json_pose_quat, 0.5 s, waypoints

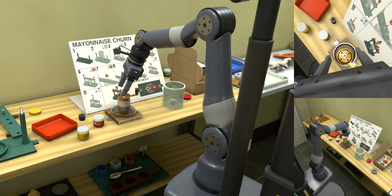R 531 19 132, 27 27 -92, 82 -56 8, 74. Camera -327 809 625, 61 -67 -42, -72 -69 5
{"arm": {"position": [0.531, 0.019, 0.132], "rotation": [0.056, -0.864, -0.465, -0.187], "gripper": 0.074}}

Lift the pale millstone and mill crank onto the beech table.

{"arm": {"position": [0.527, 0.008, 0.093], "rotation": [0.095, -0.886, -0.406, -0.202]}}
